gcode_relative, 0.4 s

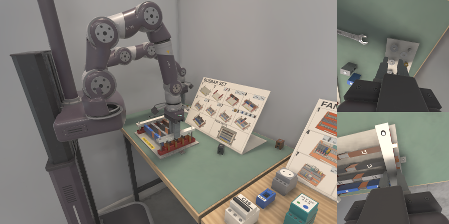R 345 -168 947, 0 0 -100, 16 -99 0, 23. L 591 275 918, 0 0 -100, 95 30 0, 28. Base. Camera 60 -855 1361, 33 87 -38, 93 -37 -6

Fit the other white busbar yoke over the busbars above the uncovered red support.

T1 G91 G1 X-0.2 Y0.1 Z-10.6 A0.0 B0.0 C0.0 S0.0
T2 G91 G1 X4.2 Y-15.2 Z-9.8 A0.5 B0.2 C0.0 S28.0
